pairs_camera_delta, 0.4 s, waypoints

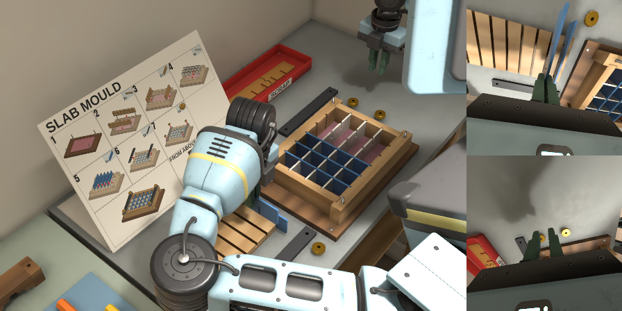R 359 -219 1457, 3 72 69, 74 46 -50, 17. L 36 87 1159, 3 72 69, 65 -54 54, 3. Base. Camera 971, -2 -71 -70

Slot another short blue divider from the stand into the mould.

R: position x=+0 y=+0 z=+0 | L: position x=+9 y=-20 z=-10 rotation rx=+0.1 ry=+0.0 rz=+0.0 grip=-3 | base forward=+0 left=+0 turn_left=+0.0
